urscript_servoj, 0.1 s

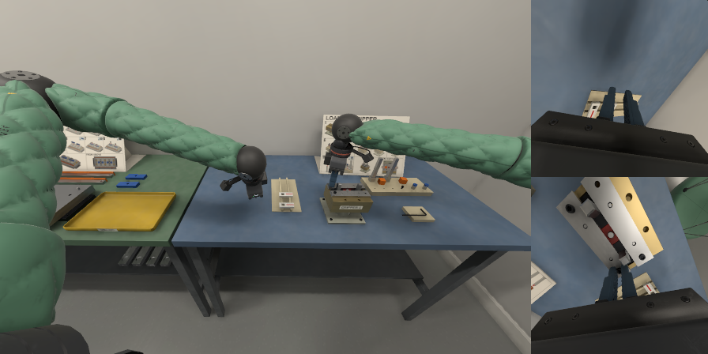R joints 94 40 -92 110 -87 90 -10, 721 -103 129, 0 0 -100, -99 16 0, 9. L joints 113 48 -117 137 63 -79 -154, 627 174 114, 49 11 -87, 79 38 49, 15. Torso joints 609. Base. Camera 148 21 534, 79 19 -58, 23 -97 0
servoj([1.6484, 0.6956, -1.5992, 1.9232, -1.5141, 1.5707, -0.1804]) # right
rq_move(235) # right
servoj([1.9769, 0.8367, -2.0401, 2.3844, 1.1043, -1.3733, -2.6839]) # left
rq_move(219) # left
set_torso([0.609])
set_base([0.000, 0.000, 0.0000])

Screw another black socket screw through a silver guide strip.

servoj([1.6656, 0.6957, -1.6184, 1.9238, -1.5055, 1.5563, 0.2820]) # right
rq_move(255) # right
servoj([1.9789, 0.8371, -2.0389, 2.3843, 1.1074, -1.3738, -2.6854]) # left
set_torso([0.607])
set_base([0.000, 0.000, -0.0005])
